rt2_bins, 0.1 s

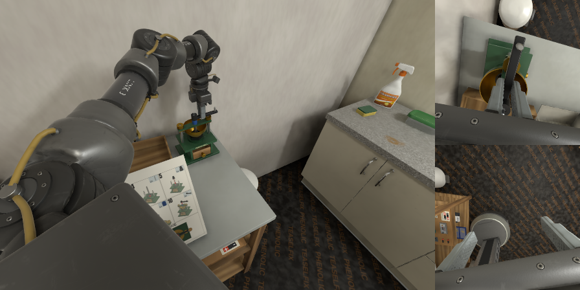R 516 -366 1166, 0 0 -100, 0 -100 0, 110. L 591 580 1027, 0 0 -100, -33 -94 0, 14. Base. Head 42 44. Camera 112 56 1526, 53 48 -70, 67 -74 0

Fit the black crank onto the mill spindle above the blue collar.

0 128 128 128 128 128 128 0 128 128 128 128 128 128 193 128 128 128 128 128
